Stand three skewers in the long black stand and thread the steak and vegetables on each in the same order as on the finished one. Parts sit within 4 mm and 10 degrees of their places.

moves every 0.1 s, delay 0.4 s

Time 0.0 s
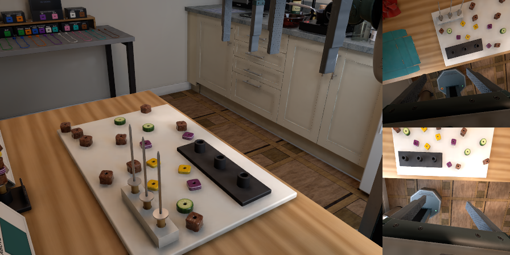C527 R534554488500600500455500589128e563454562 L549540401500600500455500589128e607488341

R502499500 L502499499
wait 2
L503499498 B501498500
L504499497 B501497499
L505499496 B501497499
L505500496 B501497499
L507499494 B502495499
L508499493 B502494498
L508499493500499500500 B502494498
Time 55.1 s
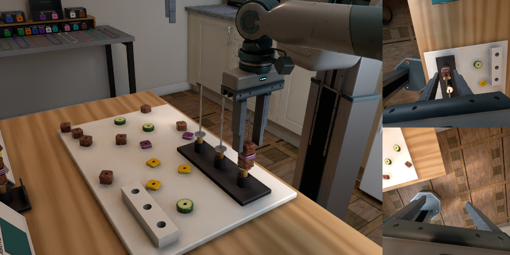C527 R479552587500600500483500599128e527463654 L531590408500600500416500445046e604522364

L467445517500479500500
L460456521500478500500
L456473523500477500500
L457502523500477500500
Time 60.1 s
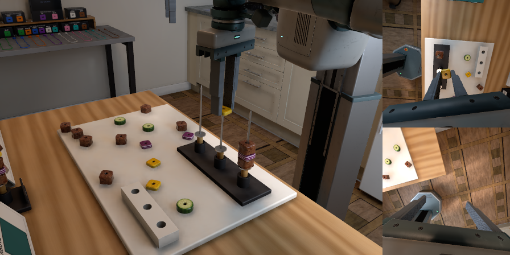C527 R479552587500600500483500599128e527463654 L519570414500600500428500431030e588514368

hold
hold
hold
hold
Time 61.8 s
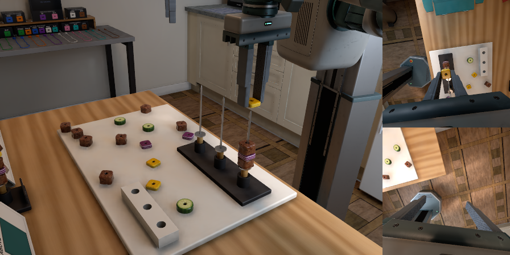C527 R479552587500600500483500599128e527462654 L531565409500600500416500445030e602513365

L501544500
L502534500
L501519500
hold
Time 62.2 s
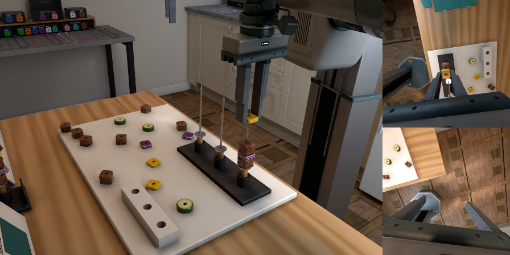C527 R479552587500600500483500599128e527462654 L530575409500600500416500445030e602516365

L501502501
hold
hold
L501498501500501500519
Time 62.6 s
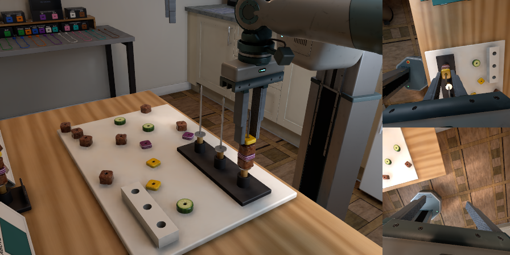C527 R479552587500600500483500599128e527462654 L530586409500600500416500445030e603521364

L501496501
L501485501e497493501
L500471501e497487501
L498453501500503500500e494480502
L494440501500507500500
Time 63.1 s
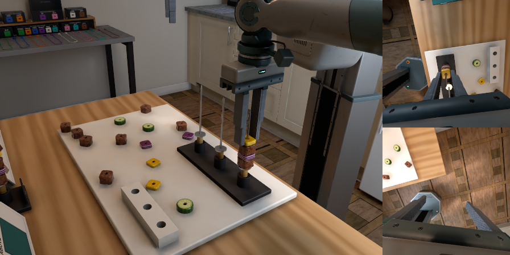C527 R479552587500600500483500599128e527462654 L531587409500600500416500445030e603522364

L483435501500510500500
L471440502500511500500
L454462503500512500500
L442487504499512500500
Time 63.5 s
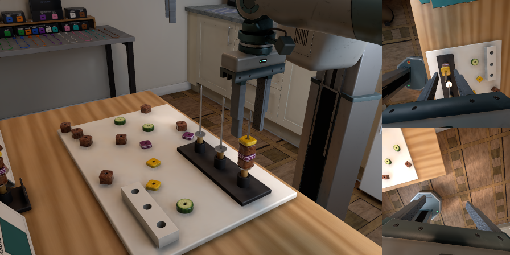C527 R479552587500600500483500599128e527463654 L530579409500600501416500446049e603518364

L436513504499512500500e443499516
L436529505499512500500e445506517
L438538504500512501500e448511518
L439542504500512501500
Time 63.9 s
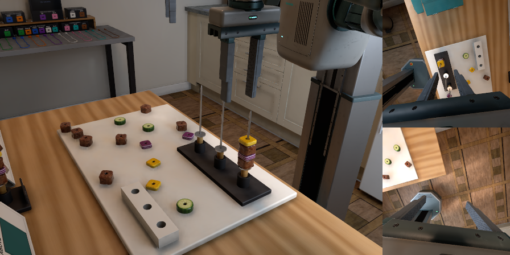C527 R479552587500600500483500599128e527462654 L524562409500600501411500455049e594511367

L440543503500512501500
L440545503499512501500
L440545504499512502500
L439545504499512502500
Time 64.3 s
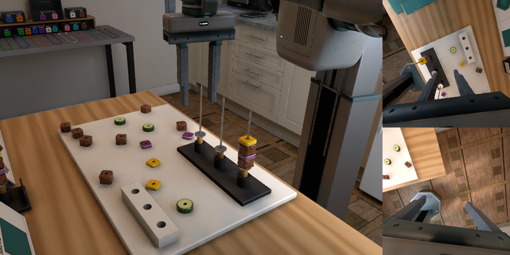C527 R479552587500600500483500599128e527463654 L501567411501600501405501469049e576511372

L440544503499512502500
L440545503499512501500
L442546503499511501500
L446547503500511501500
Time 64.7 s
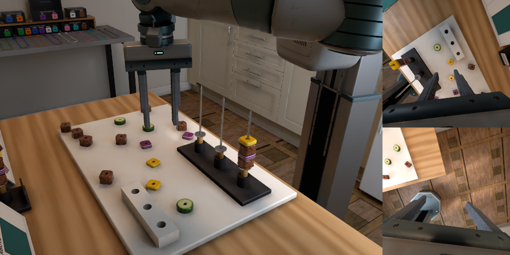C527 R479552587500600500483500599128e527463654 L481580412501600501402501482049e560517379

L459544502500508502500
L474538500499505502500
L487526499
L496513499499501501500
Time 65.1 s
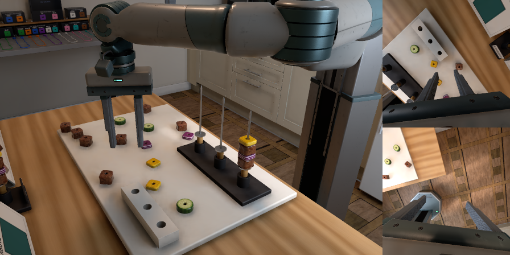C527 R479552587500600500483500599128e527463654 L462595413501600501400501496049e544525391

hold
hold
hold
L501507500
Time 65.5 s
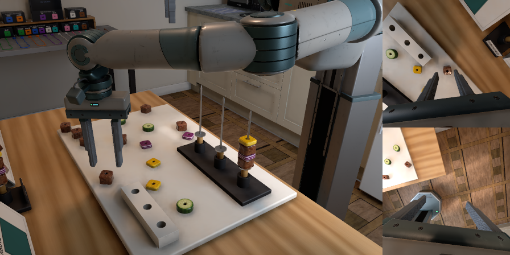C527 R479552587500600500483500599128e527463655 L450607414501600500400501503049e535532400

L501513500
L501518500
L501518499
L501513500
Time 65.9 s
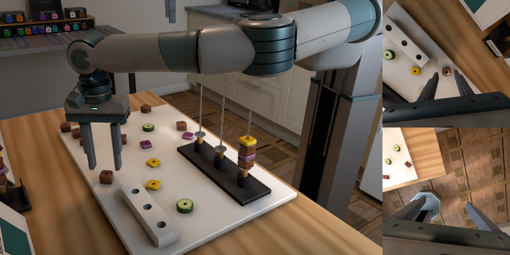C527 R479552587500600500483500599128e527463655 L450609414500600500400500503049e534532401

hold
hold
hold
hold
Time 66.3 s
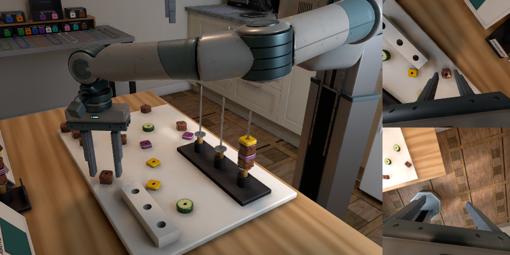C527 R479552587500600500483500599128e527463655 L450614414500600500400500503049e534535402

L501499499500500500478
hold
hold
L502499500
L503493500
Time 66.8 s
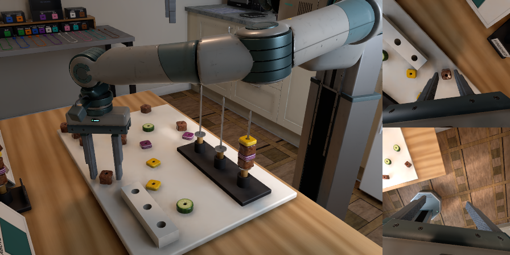C527 R479552587500600500483500599128e527463655 L450616414500600500400500503049e534536402

L506483500
L516471499500498501500
L531463498500494501500e524478472
L545460497500490500500
L554459496501488500500
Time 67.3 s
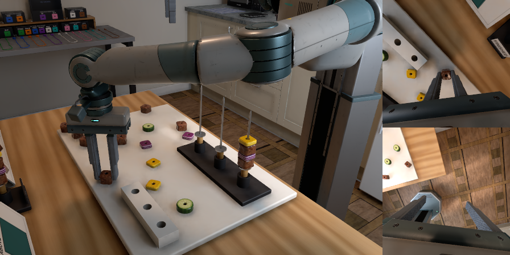C527 R479552587500600500483500599128e527463655 L450615414501600500400501503029e534536402

L558460496501487499500
L559461496501487499500
L559461496501487499500
L560462496500487499500
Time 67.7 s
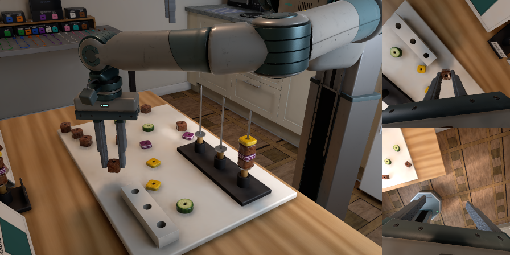C527 R479552587501600500483500599128e527463655 L457605413499600500400499498029e541530394

L560462496500486499500
L560462497500486499500
L560462497501487499500e545482480
L560462496501487499500
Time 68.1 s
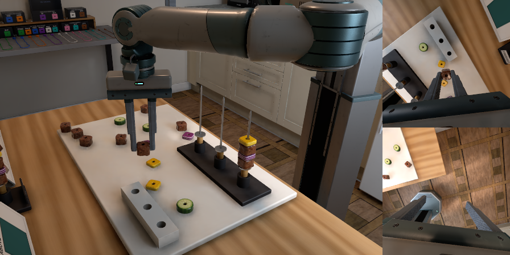C527 R479552587500600500483500599128e527463655 L475593412499600500401499484029e556523381

L560462497501487499500
L560462497500487499500
L559463497500487499500
L560465496500487499500
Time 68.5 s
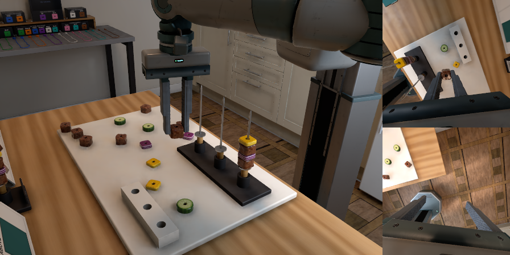C527 R479552587500600500483500599128e527463654 L494581411499600499405499469029e571518373

L556472496501488499500
L547482497501491499500
L534492499
L519497500500497499500
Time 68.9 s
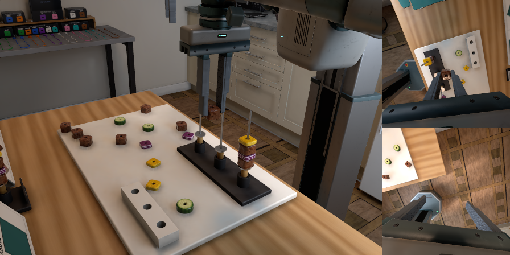C527 R479552587500600500483500599128e527463654 L513569410499600500410499456029e587513368

L509499500
hold
hold
hold
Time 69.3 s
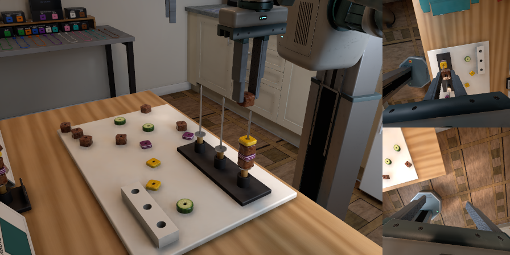C527 R479552587500600500483500599128e527463654 L529562408499600500416499446029e600513365

L501505501
L501512501
L501520501e502505499
L501526500e503505499
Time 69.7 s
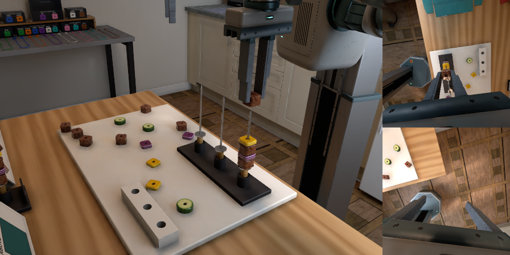C527 R479552587500600500483500599128e527463654 L531562408500600500416500445029e602513365

L501535500e502510499
L501542500
L501539501
L501530501
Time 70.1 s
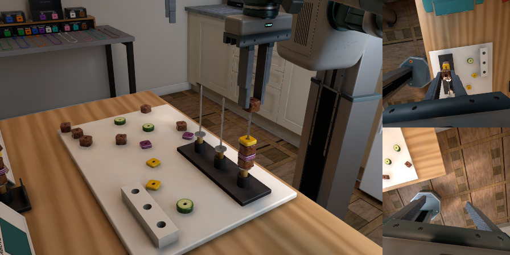C527 R479552587500600500483500599128e527463654 L531566408500600500416500445029e602514365

L501516501
L501507501
hold
hold
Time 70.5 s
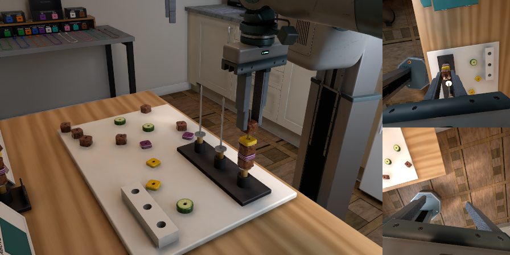C527 R479552587500600500483500599128e527462654 L531579408500600500416500445029e603518364

hold
L501499500500500500526
L501496500
L501486501
L500473500500501500500
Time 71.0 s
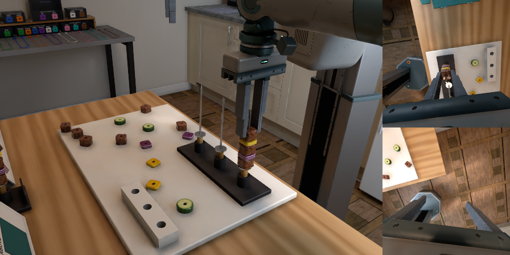C527 R479552587500600500483500599128e527462654 L531582408500600500416500445029e604520364

L495457498500503500500
L488448494500505500500
L474456486500506500500e477483505
L462476480500507500500e471488506
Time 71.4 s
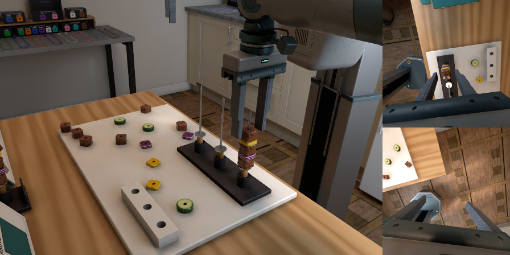C527 R479552587500600500483500599128e527462654 L531581408500600500416500445055e604519364

L457506477500507500500e472498505
L459532477500508500500
L464550479499508500500
L467558480499508501500
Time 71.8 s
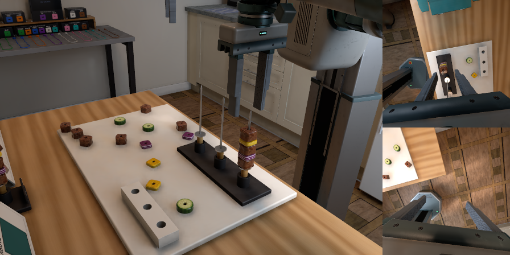C527 R479552587500600500483500599128e527462654 L529568407500600500414500448055e600515365

L469562481499508501500
L469563482499508501500
L470563483499508501500e476523506
L473562485499507501500e477523507
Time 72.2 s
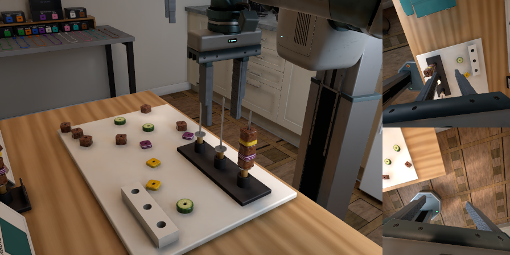C527 R479552587500600500483500599128e527463654 L514572399501600501410501456055e592516367

L480554488500505501500e482521506
L488544493e489516504
L495527496e492512503
L499514499499501501500
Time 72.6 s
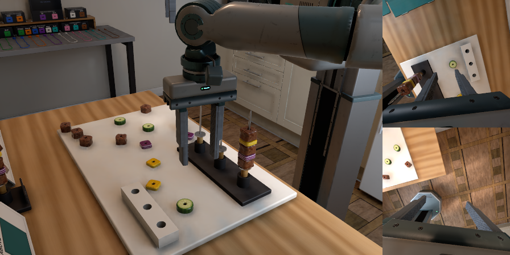C527 R479552587500600500483500599128e527462654 L503592393501600501406501465055e584523368

L501504500
hold
hold
hold
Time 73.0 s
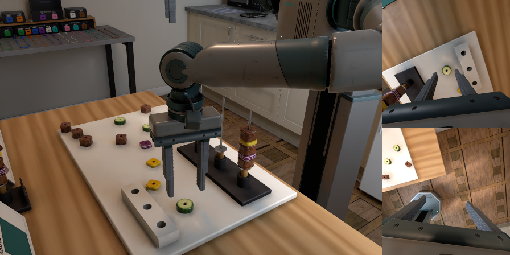C527 R479552587500600500483500599128e527463654 L497608390501600501405501469055e580529370

L501509500
L501518500
L501525500
L501525500
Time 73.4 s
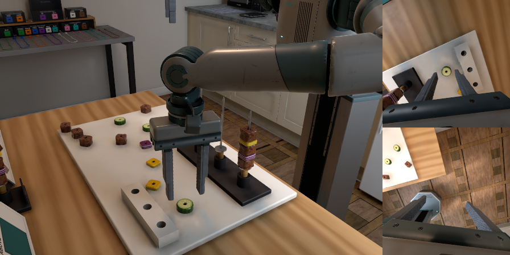C527 R479552587500600500483500599128e527463654 L497609390500600500405500469055e580529370

L501518501
hold
hold
hold
